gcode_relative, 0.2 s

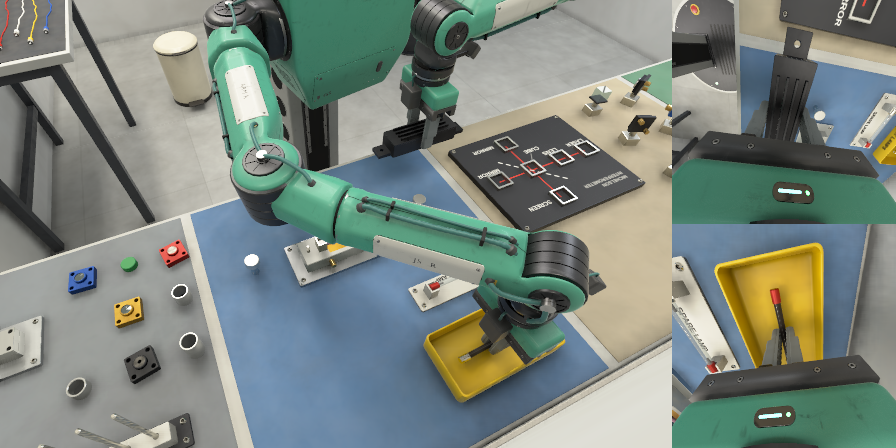R 776 -186 22, 0 0 -100, 99 -14 0, 8. L 417 -42 121, 0 0 -100, 99 -17 0, 44. Base. Camera 832 -506 606, -52 33 -79, 55 83 -1

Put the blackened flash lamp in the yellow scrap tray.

T1 G91 G1 X0.1 Y0.3 Z-4.7 A0.0 B0.0 C0.0 S7.7
T2 G91 G1 X0.0 Y0.0 Z0.0 A0.0 B0.0 C0.0 S37.8
